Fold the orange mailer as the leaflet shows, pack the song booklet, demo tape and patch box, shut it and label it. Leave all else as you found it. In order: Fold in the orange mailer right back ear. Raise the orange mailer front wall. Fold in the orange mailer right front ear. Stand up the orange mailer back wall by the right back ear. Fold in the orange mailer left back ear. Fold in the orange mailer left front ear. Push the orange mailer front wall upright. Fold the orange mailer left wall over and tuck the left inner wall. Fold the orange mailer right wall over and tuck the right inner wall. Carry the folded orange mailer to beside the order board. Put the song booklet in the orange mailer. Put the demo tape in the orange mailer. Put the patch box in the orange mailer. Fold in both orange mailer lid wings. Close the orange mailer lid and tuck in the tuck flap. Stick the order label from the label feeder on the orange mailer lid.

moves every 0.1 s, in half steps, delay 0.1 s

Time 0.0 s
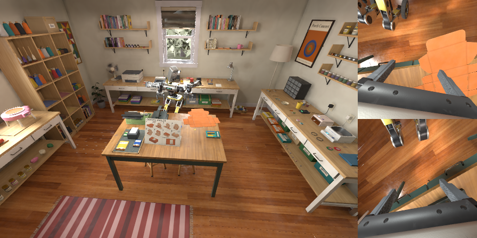C534 R433768781500600500590500456110e379724828 L541759762500600500590500456110e583715819

hold
R500496500 L500496500
R500488500e500488500 L500488500e500488500
R500478500e500476500 L500478500e500476500
R500468500e500466500 L500468500e500466500
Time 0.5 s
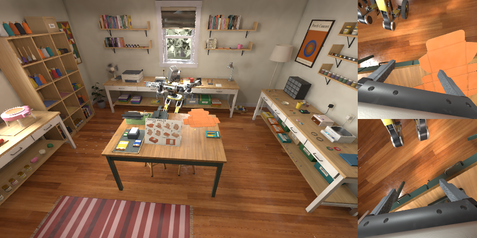C534 R433766781500600500590500456110e379723828 L541757762500600500590500456110e583714819

R500458500e500460500 L500458500e500460500
R500448500e502454499 L500448500e498454501
R500450500e502454499 L500450500e498456501
R500458500e500458500 L500458500e500460500
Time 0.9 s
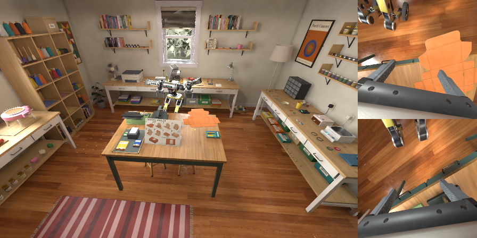C534 R433756781500600500590500456110e379715828 L541747762500600500590500456110e582706819

R500460500e500460500 L500460500e500460500
R500460500e500460500 L500460500e500460500
R500460500e500460500 L500460500e500460500
R500460500e500460500 L500460500e500460500
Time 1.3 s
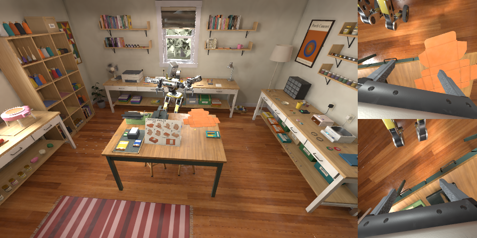C534 R433747781500600500590500456110e379706828 L541738762500600500590500456110e582697819

R500462500e500462500 L500462500e500460500
R500460500e500460500 L500460500e500460500
R500458500e500460500 L500458500e500460500
R500462500e500460500 L500462500e500460500
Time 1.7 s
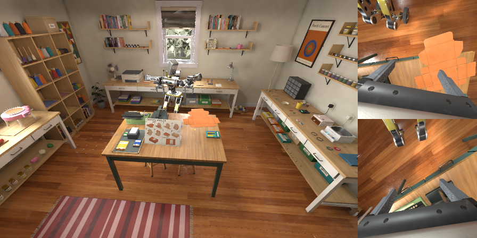C534 R433739781500600500590500456110e379697828 L541729762500600500590500456110e582688819

R500464500e500462500 L500464500e500460500
R500462500e500462500 L500462500e500462500
R500462500e500462500 L500462500e500462500
R500460500e500460500 L500460500e500462500
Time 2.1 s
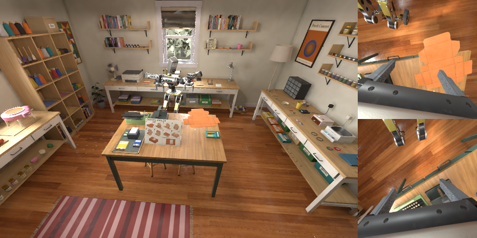C534 R433730781500600500590500456110e379689828 L541721762500600500590500456110e582680819

R500460500e500460500 L500460500e500460500
R500460500e500460500 L500460500e500460500
R500466500e497464499 L500466500e502462499
R500476500e497468499 L500476500e504466498
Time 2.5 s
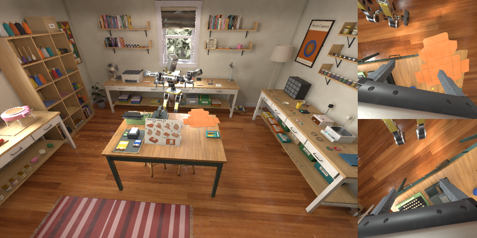C534 R433722781500600500590500456110e379680828 L541713762500600500590500456110e582671819

R500488500 L500488500
hold
hold
hold
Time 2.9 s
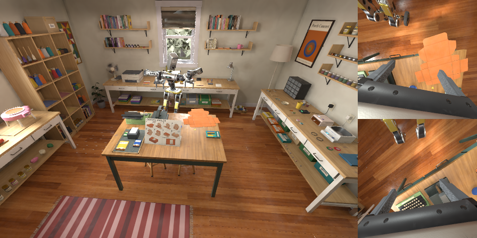C534 R433720781500600500590500456110e379676828 L541711762500600500590500456110e583667819

L500498500
hold
L492522497502500504500
L479562492505500511500
L468590487509500516500
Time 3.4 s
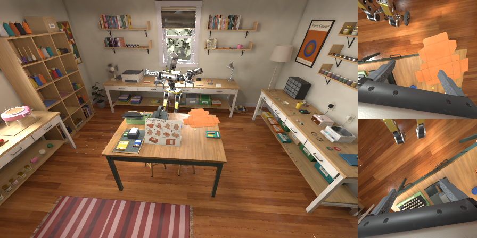C534 R433719781500600500590500456110e379676828 L540712761499600500590501456110e583668819

L468598486510500518500
L467598488508500518500
L466596491507500517500
L462594492507500517500
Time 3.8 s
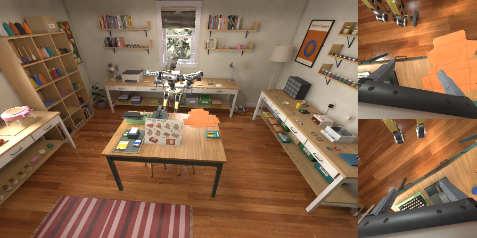C534 R433719781500600500590500456110e379676828 L533733759486599507589515456110e585678812

L459594496507500517500
L454592505508500518500
L449588513508500518500
L444582522507500517500
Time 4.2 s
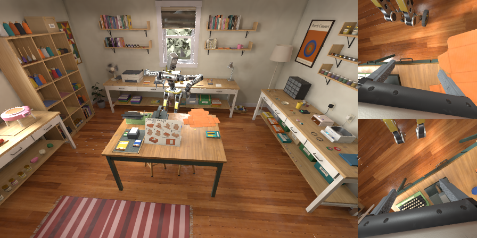C534 R433719781500600500590500456110e379676828 L524753758474596513586529458110e585689805

L440580528507500517500
L437562531503500507500
L433530536496500491500
L431504536491500478500
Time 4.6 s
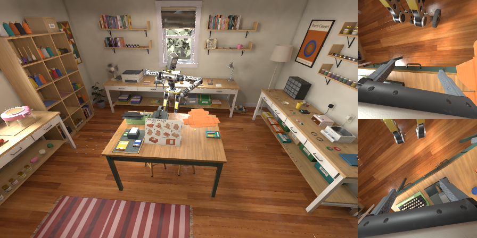C534 R433719781500600500590500456110e379676828 L511770764465592518582540459110e583701800

L430498534487498475500
L430500534486498473500
L430500534486500473500
L430498534487500475500
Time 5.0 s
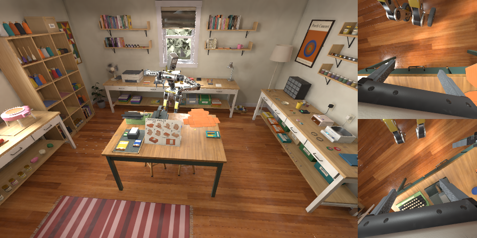C534 R433719781500600500590500456110e379676828 L494771773484598509588518457110e569727788

L430498534487500475500e391548438
L446500527489500481500e412516448
L475500513493500490500e457502475
L495500504e489500494
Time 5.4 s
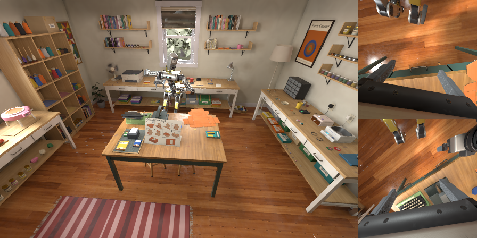C534 R432719781500600500590500456110e379676828 L482770778499600500590501456110e553734779

hold
hold
hold
R504500500501502497500
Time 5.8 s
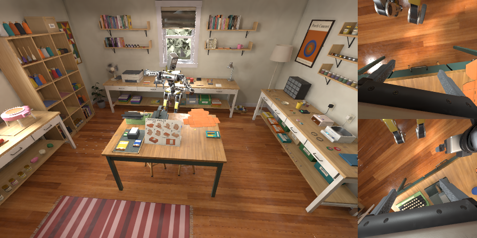C534 R433719781500600500590500456110e379676828 L481770779500600499590500456110e551734778

R513502501501504491500
R523504503500506485500
R531506506502510480500e491506504
R540506507504514474500e489508505
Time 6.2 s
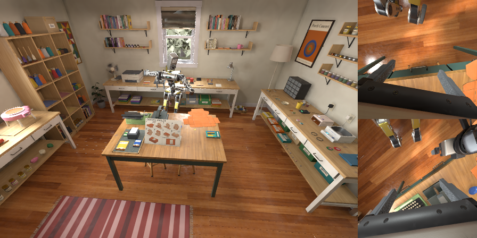C534 R436720781508600500588493453110e378677828 L481770779500600500590500456110e551734779

R549502507506518469500e488516503
R556498509509522461500e486522502
R563492510512526456500e483522505
R568484512516530452500e483526505
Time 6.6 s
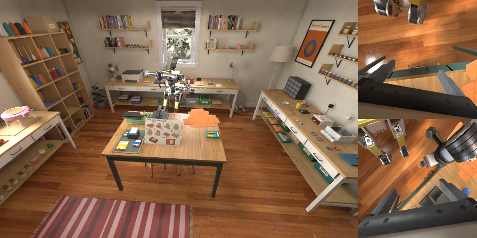C534 R447720783533594503576475439110e376680828 L481770779500600500590500456110e551733779

R570472511521534447500e481530506
R569460508528538442500e481532506
R565450505535542439500e480532509
R558438499542544436500e477536512
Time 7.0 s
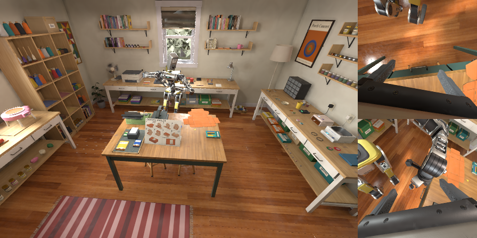C534 R462713785568573504543464417110e372686830 L481770779500600500590500456110e551733779

R548424490548546434500e479540511
R533416481556548432500e478544514
R516414471563548429500e476542519
R496414460571548426500
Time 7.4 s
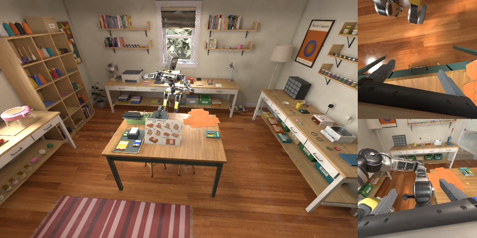C534 R471697783595531495498491400110e368694832 L481770779500600500590500456110e551733779

R475420448577546426500
R453430437582544423500
R434448428586542422500
R417472424590542420500
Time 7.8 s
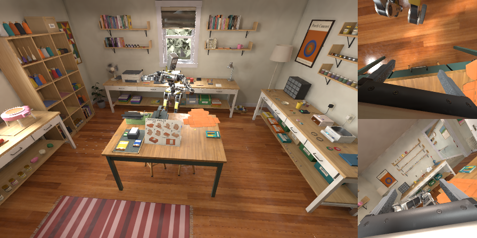C534 R465681771593488466478556420110e363703837 L481770779500600500590500456110e551734778

R402498424592540419500
R393526428592540419500
R387552435592540419500
R388580448590540420500
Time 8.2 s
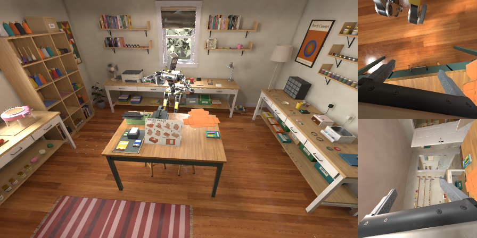C534 R443682755565477427512597480110e359711843 L481770779500600500590500456110e551734778

R392604466589542423500
R399622487586542426500e491532534
R407634507583544430500e488526538
R419642528581546435500
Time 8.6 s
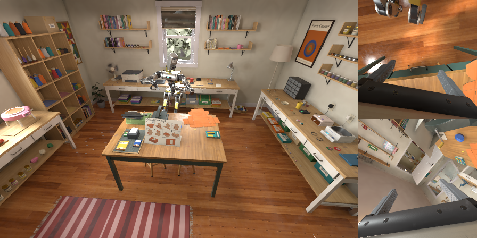C534 R420706749532507405565571527110e356720851 L481770779500600500590500456110e551734779

R432646549579546440500
R442640568577546447500
R454632585574546455500 L500500500
R463620596570546461500
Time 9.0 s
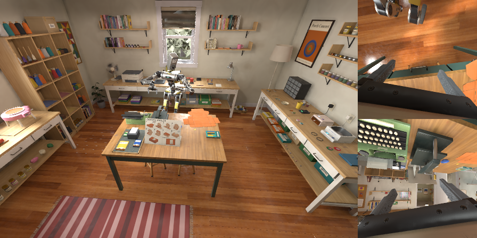C534 R406736761513552415595518525110e354725859 L481770779500600500590500456110e551733779

R471606604567544469500
R476590611563542475500
R482574610557538482500e500514524
R486560608554534488500e501516523
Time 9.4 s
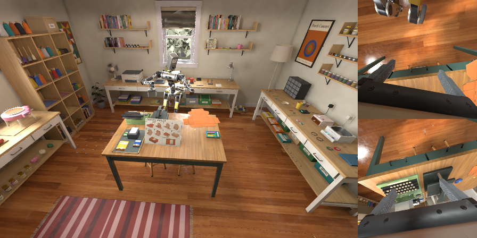C534 R400758784505584447599490494110e352728867 L481770779500600500590500456110e551733779

R487548601549530492500e500510520
R490536594543526494500e499506518
R491528585538522497500e502506514
R492518573532520499500
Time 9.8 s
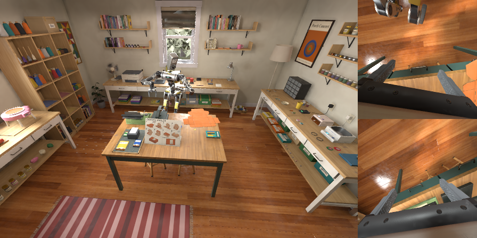C534 R398768806502598478595491469110e352730872 L481770779500600500590500456110e551734779

R493512560529516501500
R494508546522510501500
R495506535516508502500
R499502522509506501500
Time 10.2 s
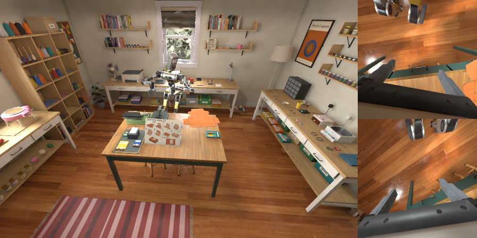C534 R396770818500600497591498458110e352731875 L481770779500600500590500456110e551733779

R499500509504502500500
R499500503
hold
hold
hold
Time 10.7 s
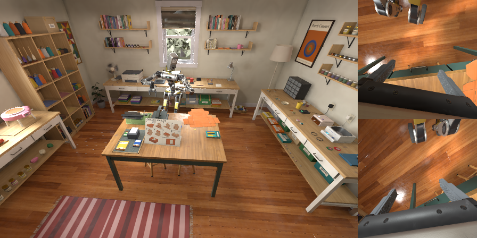C534 R396771821500600500590500456110e351730876 L481770779500600500590500456110e551733779

B500500501
B500500505
B501500510
B501500515
B501500520
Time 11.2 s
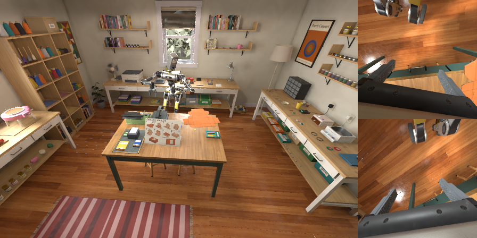C534 R397771818500600500591500459110e351730872 L484770779500600500591500458110e554733780

B501500525
R502500499 B501500530
R501500497 B502500534
B502500539
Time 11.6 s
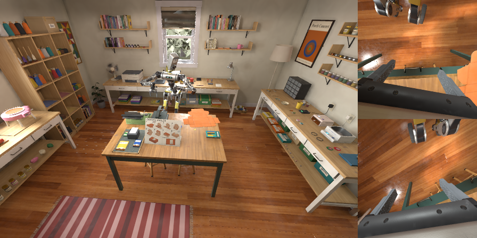C534 R401771812500600500594500466110e351730864 L491770779500600500594500465110e559733785

L502500499 B502500544
B502500549
B503500552
B503500556
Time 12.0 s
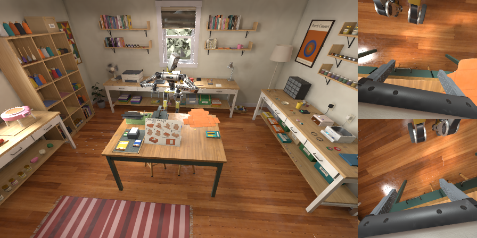C534 R411771800500600500598500481110e354731842 L505770782500600500598500480110e572733800

B503500560
L501500502 B503500564
B503501568
B504501571
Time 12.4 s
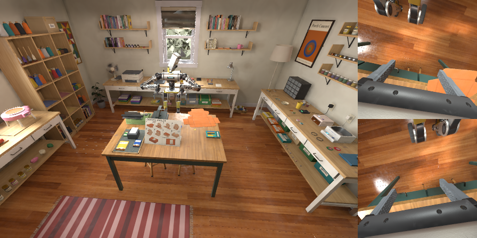C534 R424771790500600500600500497110e359731825 L519770787500600500600500497110e581733813

R502500499 B504500573
B504500576
L500500500 B504500578
B504500580
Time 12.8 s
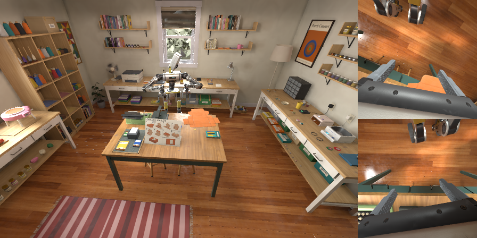C534 R443771779500600500598500520110e372731799 L536770798500600500598500519110e591733837

B504500582
B504501584
B504501585
B504500586
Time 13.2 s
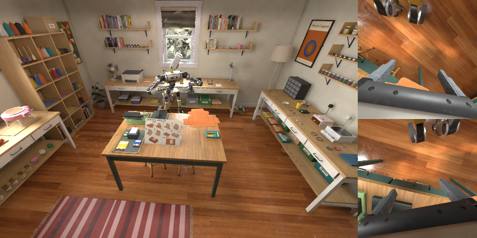C534 R467771772500600500590500543110e393731774 L553770814500600500590500543110e596733865

B504500587
B504500587
B505501587
B505500586
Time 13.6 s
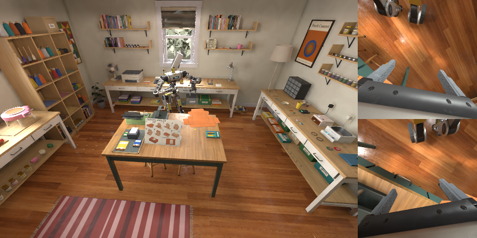C534 R493771772500600500576500565110e421731755 L564770835500600500576500565110e593733895

B504500586
B504500585
B504501584
B504501582
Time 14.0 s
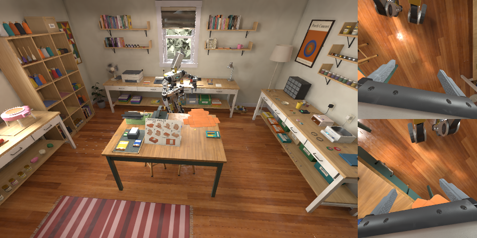C534 R517771779500600500556500583110e452731743 L571770857500600500557500582110e583733923

B504500580
B504500578
B504500576
B504500573
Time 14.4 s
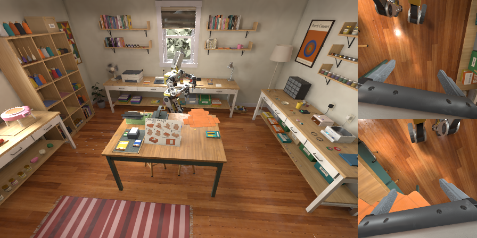C534 R538771790500600500535500594110e484731740 L571770879500600500535500594110e567733946

B503500570
B503500567
B503500564
B503500560
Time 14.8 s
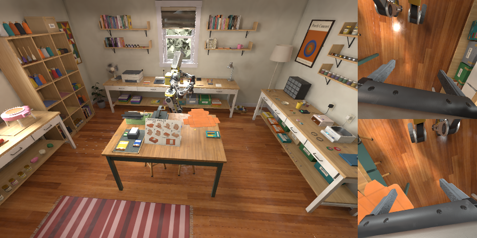C534 R553771804500600500515500599110e511731744 L567770898500600500515500599110e548733963

B503501556
B503501552
B503500548
R499500498 B502500544
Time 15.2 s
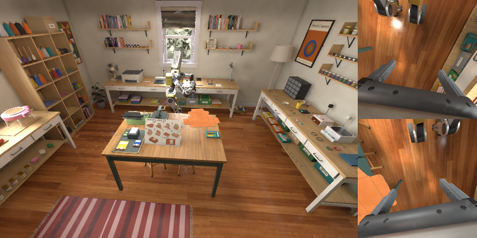C534 R564771818500600500496500600110e537731753 L560770913500600500497500600110e527733975

L501500497 B502500539
B502500534
B501500529
B501500524
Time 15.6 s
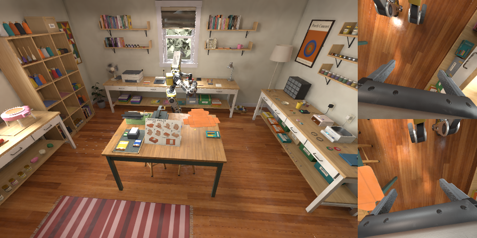C534 R569771826500600500487500599110e546730758 L556770921500600500487500599110e519733978

B501500520
B501500515
R499500498 B500500509
B500500504
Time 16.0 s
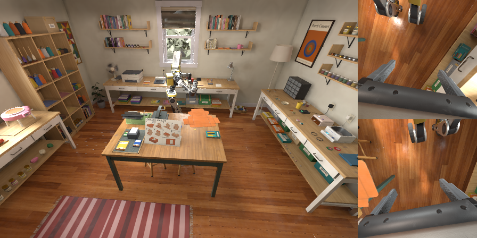C534 R571771831500600500481500598110e553730762 L553770925500600500482500598110e512733980

hold
hold
hold
B501500499
B504500498
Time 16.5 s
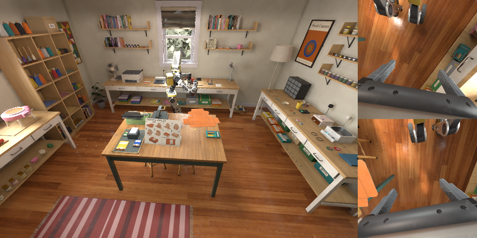C534 R571771831500600500481500598110e554730763 L553770925500600500481500598110e511733981

B508500496
B512500494
B515500492
B519500489
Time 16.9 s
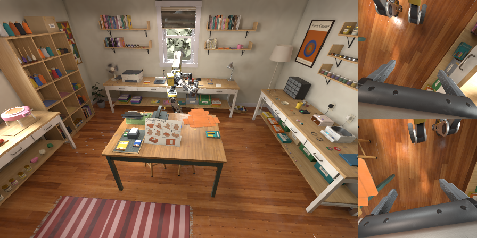C534 R574771831500600500482500598110e555730762 L557770924500600500483500598110e515733981

B522500487
B525499486
B529499484
B532500482
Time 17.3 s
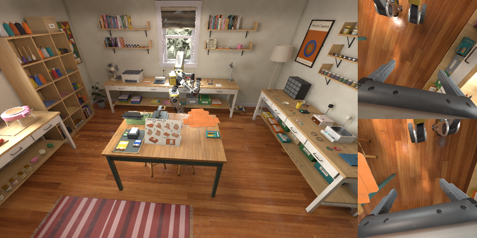C534 R583771829500600500486500599110e561730761 L570770923500600500487500599110e529733981

B535500480
R500500500 B539499478
B542499476
B545499475
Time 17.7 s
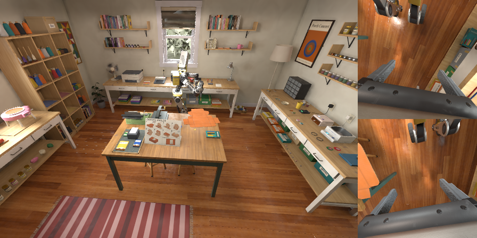C534 R596770825500600500493500600110e570730759 L589770920500600500493500600110e551733981

B547499474
B550499472
B553498470
B555498468
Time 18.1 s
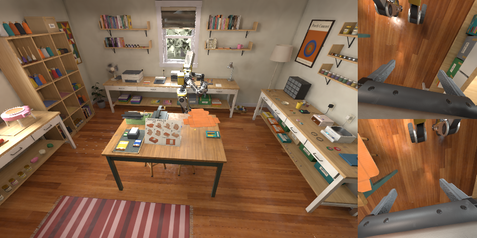C534 R613770819500600500501500600110e581730755 L614770914500600500501500600110e580733978

B558498467
B560498466
L502500499 B562498465
B564498464
